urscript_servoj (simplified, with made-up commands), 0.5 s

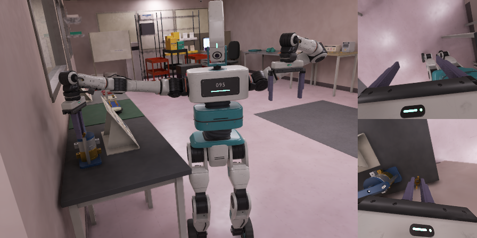R joints 125 74 -108 48 -93 108 -110, 385 -682 1092, 0 0 -100, 99 -13 0, 19. L joints 152 61 -115 118 129 -104 55, 312 276 1173, 0 0 -100, 0 -100 0, 128. Torso joints 381. Base. Camera 1485 -251 1498, -95 1 -32, 4 100 -7
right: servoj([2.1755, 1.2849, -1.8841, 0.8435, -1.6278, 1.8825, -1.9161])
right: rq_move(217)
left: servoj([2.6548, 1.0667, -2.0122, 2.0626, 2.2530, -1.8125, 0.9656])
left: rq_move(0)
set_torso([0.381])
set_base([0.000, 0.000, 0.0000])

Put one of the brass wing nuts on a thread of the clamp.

right: servoj([2.1837, 1.2984, -1.8821, 0.8579, -1.6323, 1.8850, -1.9130])
right: rq_move(237)
left: servoj([2.6632, 1.0696, -2.0080, 2.0720, 2.2595, -1.8149, 0.9747])
set_base([-0.014, 0.000, -0.0386])
